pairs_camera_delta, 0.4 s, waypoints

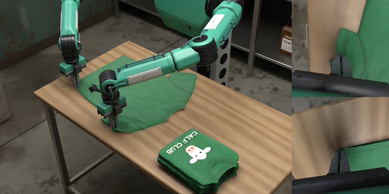R -318 -63 2015, 5 79 61, 72 -45 52, 4. L -128 108 1778, 4 79 61, 72 -45 53, 4. Base. Camera 1177, -5 -79 -61

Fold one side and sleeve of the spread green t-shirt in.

R: position x=+1 y=-15 z=-7 rotation rx=-3.9 ry=-2.3 rz=+3.7 grip=-4 | L: position x=+8 y=-38 z=-17 rotation rx=-3.6 ry=-2.1 rz=+3.1 grip=+1
